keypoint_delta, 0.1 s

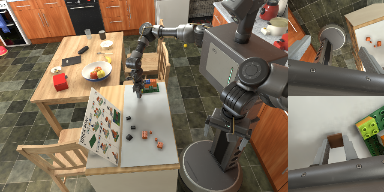R -118 1029 1078, 0 100 0, 29 0 96, 31. L 232 616 393, 0 100 0, -86 0 52, 110. Base. Camera 1078, -6 69 72, 100 8 0

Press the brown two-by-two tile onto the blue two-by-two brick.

R513455519511500527490500472 L501500500 B500500500
